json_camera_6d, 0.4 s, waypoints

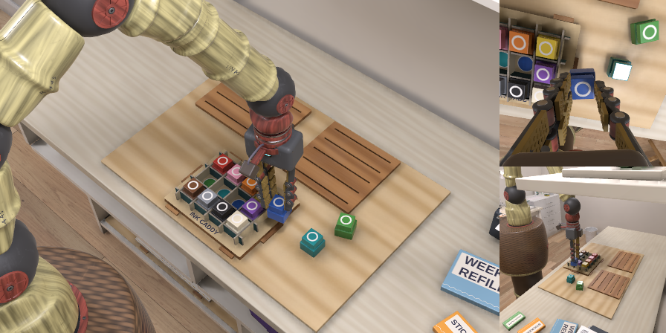R 54 57 1451, 8 64 77, 87 34 -37, 29. Base. Camera 2109, -7 -63 -77
{"arm": {"position": [0.054, 0.057, 1.451], "rotation": [0.493, -0.694, 0.525, 0.866, 0.336, -0.369], "gripper": 0.029}, "base": [0.000, 0.000, 0.000]}

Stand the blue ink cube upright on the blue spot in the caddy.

{"arm": {"position": [-0.022, 0.019, 1.496], "rotation": [0.673, -0.600, 0.432, 0.736, 0.488, -0.470], "gripper": 0.024}, "base": [0.000, 0.000, 0.000]}
